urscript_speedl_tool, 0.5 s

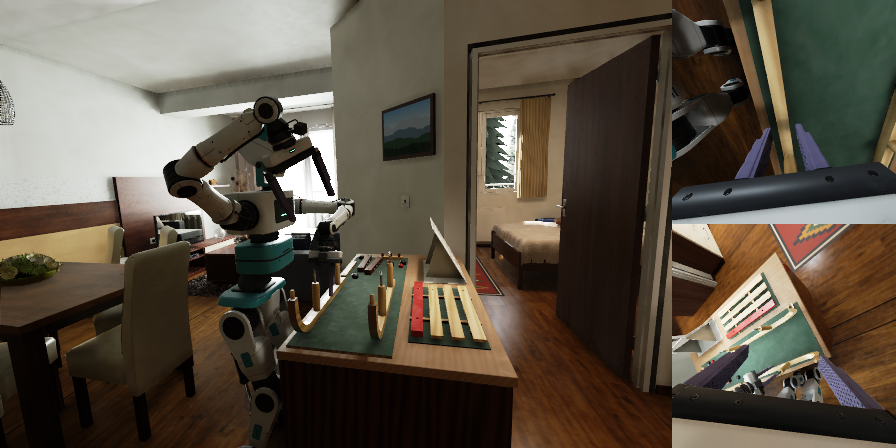R -69 58 834, 33 91 25, -74 42 -53, 128. L -67 437 1172, -8 96 -27, 96 0 -27, 43. Base. Camera 504, -1 14 99, 100 5 0

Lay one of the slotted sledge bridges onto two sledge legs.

speedl(in_tool([0.000, 0.000, 0.000, 0.00, 0.00, 0.00]), a=5) # right
rq_move(0) # right
speedl(in_tool([0.014, 0.000, 0.062, -0.01, 0.00, -0.02]), a=5) # left
rq_move(169) # left
set_base([0.000, 0.000, 0.000])
